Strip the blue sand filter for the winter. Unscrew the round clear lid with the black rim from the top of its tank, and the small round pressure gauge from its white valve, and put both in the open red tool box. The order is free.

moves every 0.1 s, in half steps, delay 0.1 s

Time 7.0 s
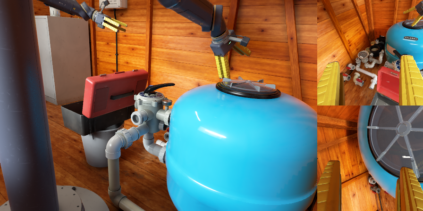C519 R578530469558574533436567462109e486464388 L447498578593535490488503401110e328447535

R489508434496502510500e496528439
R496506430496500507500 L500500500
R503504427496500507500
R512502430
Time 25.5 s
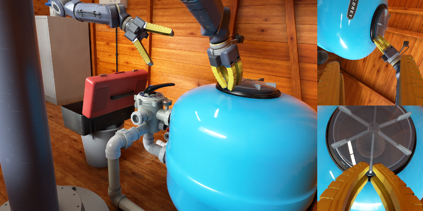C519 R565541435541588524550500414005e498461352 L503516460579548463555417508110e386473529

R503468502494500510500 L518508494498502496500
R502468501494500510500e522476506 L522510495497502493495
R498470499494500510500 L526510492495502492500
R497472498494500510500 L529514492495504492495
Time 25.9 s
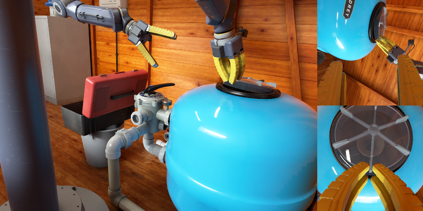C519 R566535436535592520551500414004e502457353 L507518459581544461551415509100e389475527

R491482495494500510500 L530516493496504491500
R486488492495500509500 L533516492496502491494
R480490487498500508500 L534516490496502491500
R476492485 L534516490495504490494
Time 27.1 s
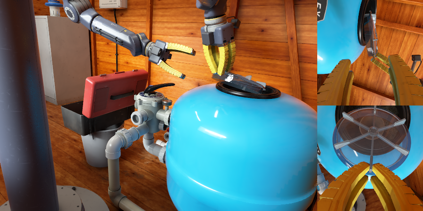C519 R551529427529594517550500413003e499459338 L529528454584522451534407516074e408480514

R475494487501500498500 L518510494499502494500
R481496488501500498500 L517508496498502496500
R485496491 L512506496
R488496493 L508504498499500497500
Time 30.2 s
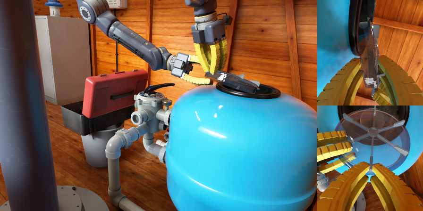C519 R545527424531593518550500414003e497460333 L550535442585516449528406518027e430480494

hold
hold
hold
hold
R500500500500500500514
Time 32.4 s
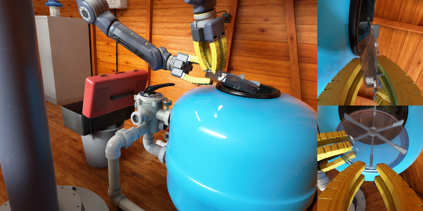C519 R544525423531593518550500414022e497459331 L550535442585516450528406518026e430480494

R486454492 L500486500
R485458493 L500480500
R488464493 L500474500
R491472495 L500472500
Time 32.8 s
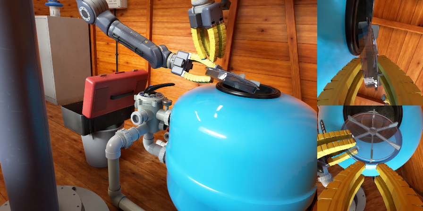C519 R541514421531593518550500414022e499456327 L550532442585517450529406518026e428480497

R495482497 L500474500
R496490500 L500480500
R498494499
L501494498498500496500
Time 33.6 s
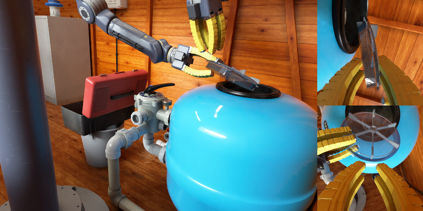C519 R539511420531593518550500414022e500455325 L550528442585516450528406518026e427480499

R493474470499504497505 L493472507498498499500
R496476439501510494500 L474474524499494502500
R497484409504512490510 L452480543497488505500
R498488396504514490500 L437484557496482507500
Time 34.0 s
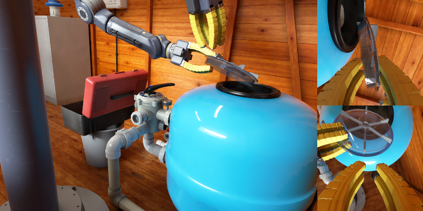C519 R539506410535592517546499411023e497453313 L546523446586518453530407519026e418481505

R501488395504514490509 L429486566496480507500
R502488398502514489500 L425488572495480509500
R500490397503516488504 L423488572496478510500
R500490397505516489500e459462411 L424490570496478510500
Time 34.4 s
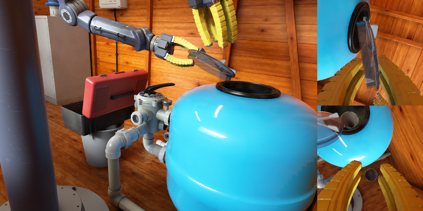C519 R539503387544588516536498407042e487448292 L530521461591525466535410526026e395484510

R501488395504514490503 L424490570495478509500
R502488398502514489500 L425490572496478510500
R500488397502514489504 L424490570496478510500
R498488396502514489500 L423490572498478508500
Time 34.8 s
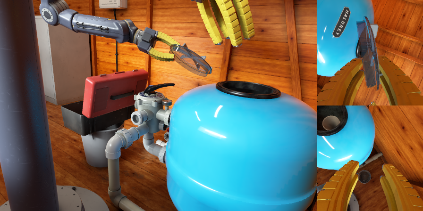C519 R539501364553584512525498403052e478438274 L513518476592533480538414534026e374483511

R501488395503516488504 L423490572498478508500
R500490397505516489500 L423490572496478510500e417488486
R501490400504514490500 L425490572496478510500
R499490417502510492500 L424490570496478510500
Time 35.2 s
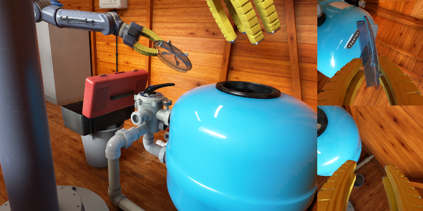C519 R539498341561579508514500401059e467424260 L496516492591541494539418542026e356480510

R501492442501508494500 L423490572496478510500
R500498469 L423492572498478511500
R499500490498502499500 L425492572498478511500
R501500498 L423490572498478511500
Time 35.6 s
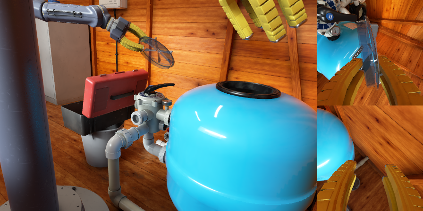C519 R539497330564577506509500400059e464419256 L479514507587549508539423550026e341474510

L423490572498478511500
L423492572499478509500
L423492572499476509500
L421492571496476510500e450470490
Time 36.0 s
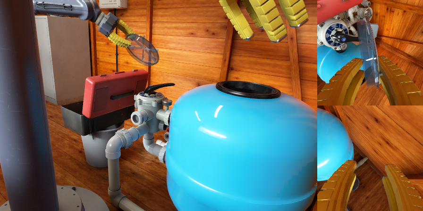C519 R539497330564577506509500400059e464419256 L462512523580557521537427558026e328466510

L420492573497478512500e453466497
L422492574498478511500e455464501
L422494574498476511500e459466498
L421508571497474512500
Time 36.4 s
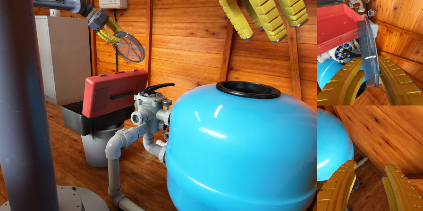C519 R539497330564577506509500400059e464419256 L445510539570564532533432565026e318457511

L426526567499474513500
L436552559499472513500
L448574546498472515500
L464592532496474514500
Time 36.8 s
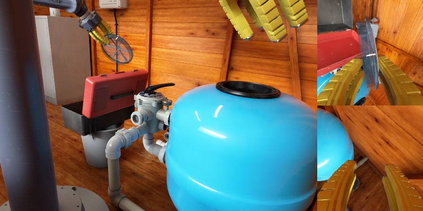C519 R539497330564577506509500400059e464419256 L430518552555572542527437573026e316458506

L477602519497476512500
L484604511497476512500
L488602509499478513500
L490592505498482511500
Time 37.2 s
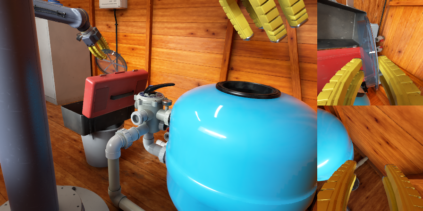C519 R539497330564577506509500400059e464419256 L425540557539578549519441579026e326471496

L491578504498484508500
L492556505499488506500
L496536502500492504500
L497518501
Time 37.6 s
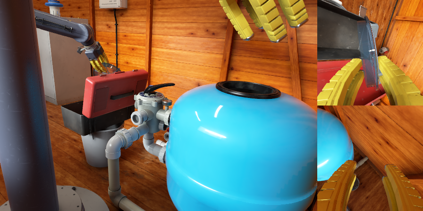C519 R539497330564577505509500400059e464419256 L423555558528581551514444581026e334477492

hold
hold
hold
L500512500503500499500
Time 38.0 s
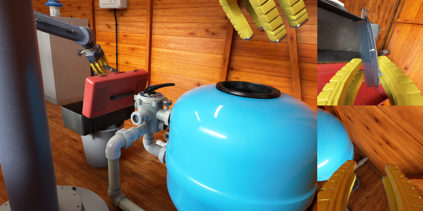C519 R539497330564577506509500400059e464419256 L423557558527581551514444582026e335478492

L498528499
L498548499502500501500
L497560501
L497568501
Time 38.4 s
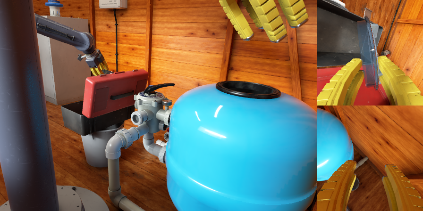C519 R539497330564577505509500400059e464419256 L423567558527581552514443581026e339480491

L497570501
L497570501
L498570499
L499568497
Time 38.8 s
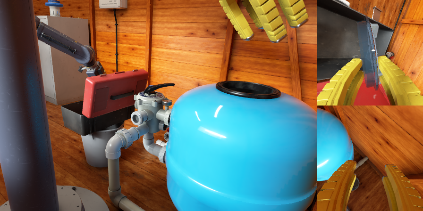C519 R539497330564577505509500400059e464419256 L422584559528581552514443581026e348484490

L499564497
L499550497
L499536497
L500524500
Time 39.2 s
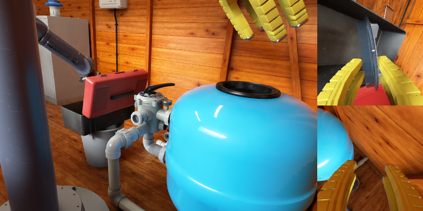C519 R539497330564577505509500400059e464419256 L422596558527581552514443581026e358487489

L498520499500500500510
L495518490497500501500
L488520478494498499506
L485524472492498498500
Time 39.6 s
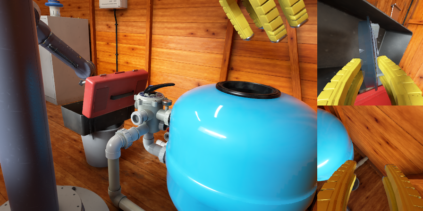C519 R539497330564577506509500400059e464419256 L421600556527582550513445582032e360488489

L485526472492498498504
L486526473492498498500
L490526475492498498507
L490528478492498498500
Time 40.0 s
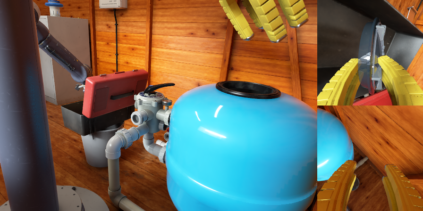C519 R539497330564577506509500400059e464419256 L418605551528584547511449585033e361488488

L492530479489500498511
L493528481490500496500
L495528485490500496504
L495530485490500496500
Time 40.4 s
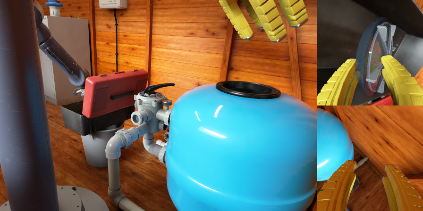C519 R539497330564577506509500400059e464419256 L417612546530586540510455589054e365489490

L496528491492502498508
L499516494
L498504499498500499508
hold
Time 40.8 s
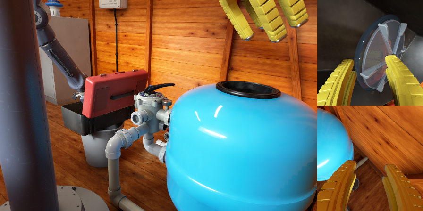C519 R539497330564577506509500400059e464419256 L416616545532587537509458590071e369489492

L499500502500500500508
hold
L500500500500500500508
hold
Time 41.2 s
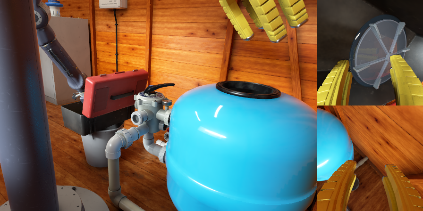C519 R539497330564577506509500400059e464419256 L416616545532587537509458590088e369489492

hold
hold
L498482499
L498462499
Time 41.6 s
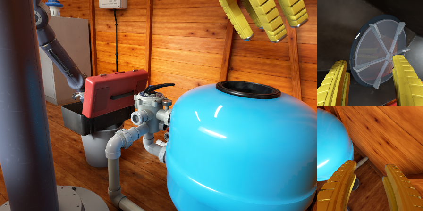C519 R539497330564577506509500400059e464419256 L416615545532587537509458590088e366489492

L496438495
L497418493500500500492
L497406493500504500500
L499398497502510501476
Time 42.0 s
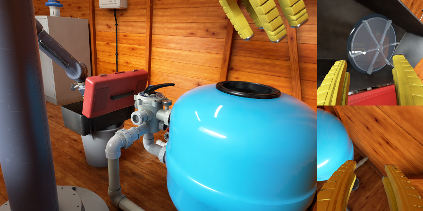C519 R539497330564577506509500400059e464419256 L415601543531587537510458590088e351484493

L504396498504516500500
L507396500504520500464
L509396501504522500500
L509398501506524501472
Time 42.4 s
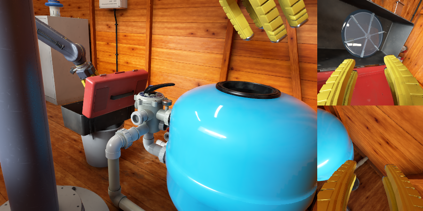C519 R539497330564577506509500400059e464419256 L416575543535587535523455586049e330471502

L509396501506524501500
L512396500506524501472
L519400493506526501500
L530404486508528502481
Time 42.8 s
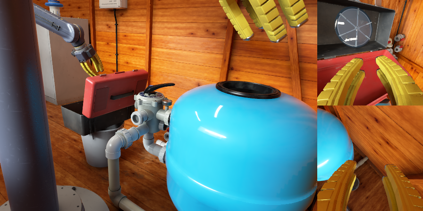C519 R539497330564577506509500400059e464419256 L419552542540586532539452578016e321458514

L545416476508530502500
L561430465508532502491
L575450455508530502500
L584470448508528502500
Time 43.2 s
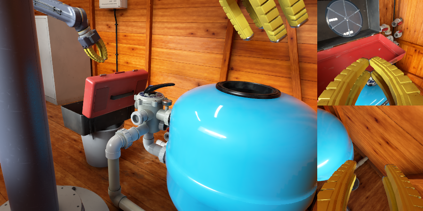C519 R539497330564577505509500400059e464419256 L431537534545585528557449564000e325455524

L586486445506526501500
L588494441505524503500
L587498439505524503500
L586500440504524500500
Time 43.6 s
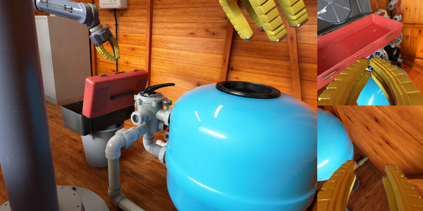C519 R539497330564577505509500400059e464419256 L450535521548585524569447550000e340465524

L585500442504524500500
L586502440505524503500
L585506442505522503500
L583510441503522502500
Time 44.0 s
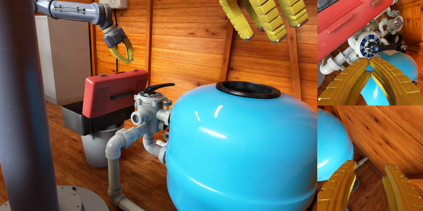C519 R539497330564577505509500400059e464419256 L469535508550585519577447535000e358474521

L580526443503518502500
L574546449503514502500
L562564456502510501500
L553578464500506500500
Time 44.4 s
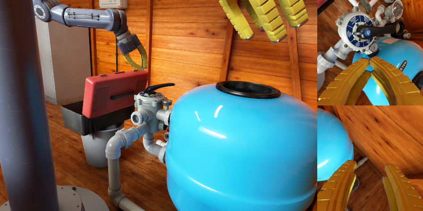C519 R539497330564577505509500400059e464419256 L486545497550585515582447524000e375482514

L545586469
L539590470
L535588474
L534584476
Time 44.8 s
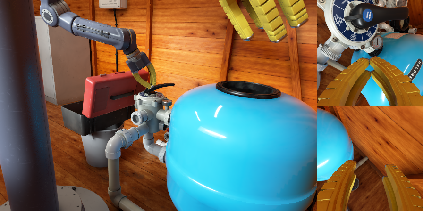C519 R539497330564577505509500400059e464419256 L495564490551585514582447523000e387487504

L526566481
L517546487
L506524494
L501508498
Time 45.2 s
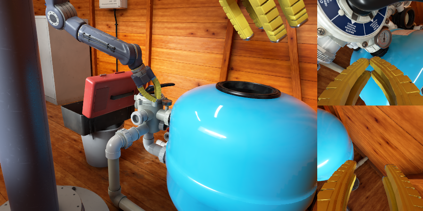C519 R539497330564577506509500400059e464419256 L500575487551585514582447523000e394488498

L498502499500500500500
hold
L500502500
L505508503
L513518506
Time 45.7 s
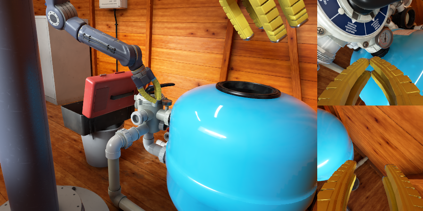C519 R539497330564577506509500400059e464419256 L500576487551585514582447523000e395488498

L523528509
L529532511
L526530511
L521524508
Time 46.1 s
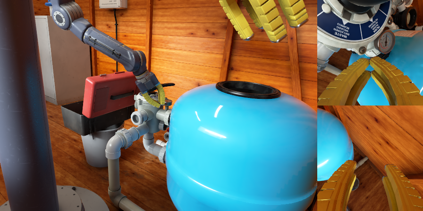C519 R539497330564577505509500400059e464419256 L506582489551585514582447523000e403488496

L516514512
L516504517
L514500511
L518498509
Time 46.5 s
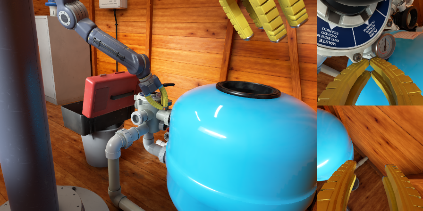C519 R539497330564577506509500400059e464419256 L508584491551585514582447523000e407487496

L521498508
L525498506
L529498506
L534496507
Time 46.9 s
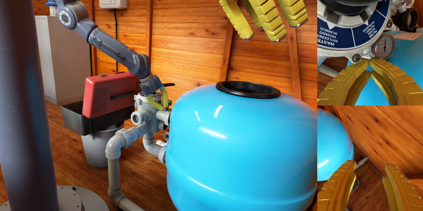C519 R539497330564577506509500400059e464419256 L508585491550585515582448524000e408487495

L539494505
L547494508
L564494514
L565500521
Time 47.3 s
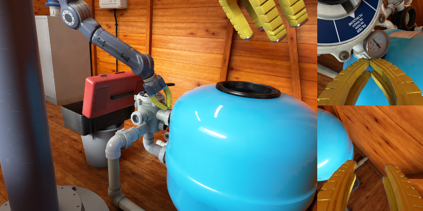C519 R539497330564577505509500400059e464419256 L517584491551585515581447524000e416486493

L533500504
R500500500 L501500487
L466500475
L444500477
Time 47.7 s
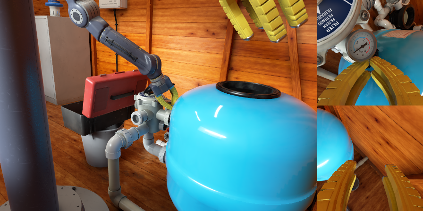C519 R539497330564577506509500400059e464419256 L518584489551585514582447524000e417486492

L438500494
L448500508
L470500510
L488500504
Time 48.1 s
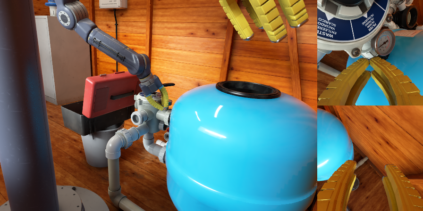C519 R539497330564577506509500400059e464419256 L507584489551585515582447523000e406488495

hold
hold
L505502508
L510500513
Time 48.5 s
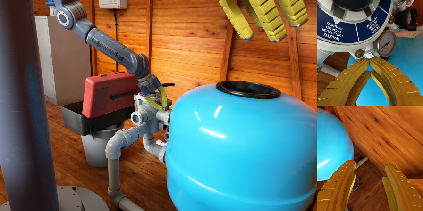C519 R539497330564577506509500400059e464419256 L507584490551585514582447523000e406488495

L517500506
L524500499
L535498500
L540498508
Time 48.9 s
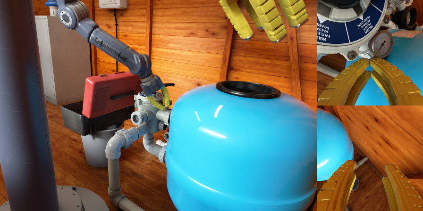C519 R539497330564577505509500400059e464419256 L512584489551585514582447523000e411487494

L549500516
L555500517
L533498504
L498498487
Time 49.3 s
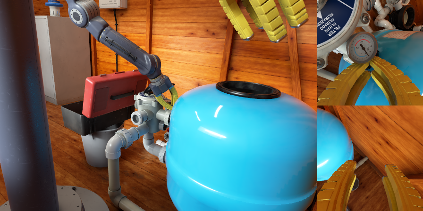C519 R539497330564577505509500400059e464419256 L521584492551585514582447523000e421484493

L462500474
L441500478
L439500496
L450500512
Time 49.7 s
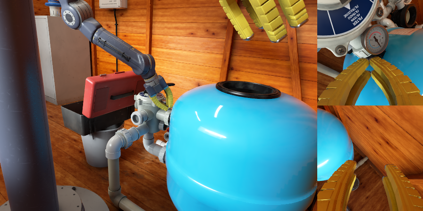C519 R539497330564577506509500400059e464419256 L511584488551585515582447523000e409487494

L478502517
L501502514
L516500505
L523500498
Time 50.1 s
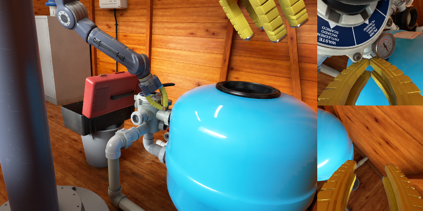C519 R539497330564577506509500400059e464419256 L508584490551585514582447523000e407487495

L535500500
L542500507
L551500517
L554500519
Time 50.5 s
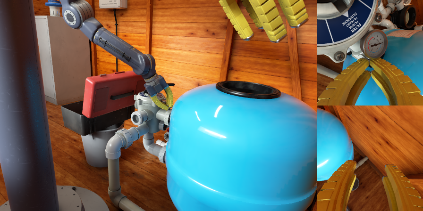C519 R539497330564577505509500400059e464419256 L517584491551585514582447523000e416485494

L532498501
L499498486
L463500477
L442500480
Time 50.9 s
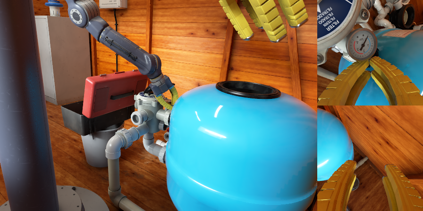C519 R539497330564577506509500400059e464419256 L519584489551585514582447523000e420485492

L439500496
L450502509
L475502518
L501500517
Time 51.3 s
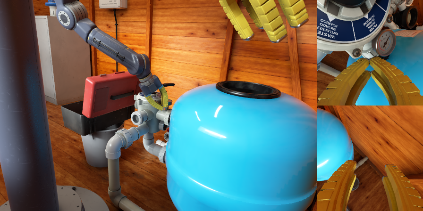C519 R539497330564577506509500400059e464419256 L507584490551585515582447523000e406488495

L518500504
L524500496
L535500500
L540500508
